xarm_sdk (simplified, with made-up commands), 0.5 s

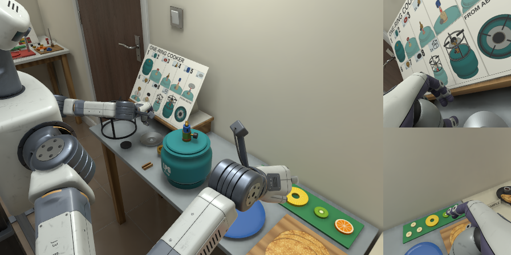R 422 -483 339, 45 54 -71, 77 -64 0, 96, tips 15 -12 123, 24 104 125, 6 106 126, -10 40 66, -21 39 60. L 583 217 103, 33 18 -93, -81 -46 -37, 24, tips 15 -27 124, 24 -67 125, 7 -66 125, -10 -40 66, -22 -40 60. Base. Camera -55 -732 820, 58 60 -56, 73 -69 2
right.set_servo_cartesian([422.2, -482.9, 339.3, 179.6, -44.7, 50.3])
right.set_gripper_position(850)
right.move_thumb(14.7, -11.9, 122.9)
right.move_index(23.6, 103.9, 124.9)
right.move_middle(5.9, 106.1, 125.5)
right.move_ring(-9.6, 39.9, 66.1)
right.move_little(-21.0, 38.9, 59.9)
left.set_servo_cartesian([583.1, 217.3, 103.2, -158.1, -0.5, -60.4])
left.set_gripper_position(216)
left.move_thumb(15.1, -27.1, 124.5)
left.move_index(23.8, -66.8, 125.5)
left.move_middle(6.5, -66.3, 125.3)
left.move_ring(-9.7, -40.2, 65.8)
left.move_little(-21.6, -39.5, 59.6)
base.move(0.0, 0.0, 0.0)

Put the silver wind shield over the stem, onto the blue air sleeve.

right.set_servo_cartesian([422.0, -483.0, 339.0, 179.6, -44.7, 50.3])
right.move_thumb(14.7, -12.0, 122.9)
right.move_index(23.7, 105.5, 124.3)
right.move_middle(6.4, 106.9, 125.9)
right.move_ring(-9.6, 39.8, 66.0)
right.move_little(-20.8, 38.8, 59.9)
left.set_servo_cartesian([583.1, 217.6, 60.8, -158.1, 0.0, -60.2])
left.set_gripper_position(212)
left.move_thumb(15.1, -27.2, 124.5)
left.move_index(24.0, -66.3, 124.7)
left.move_middle(6.6, -65.9, 125.5)
left.move_ring(-9.7, -40.6, 65.9)
left.move_little(-21.5, -39.5, 59.5)
base.move(0.0, 0.1, 0.0)
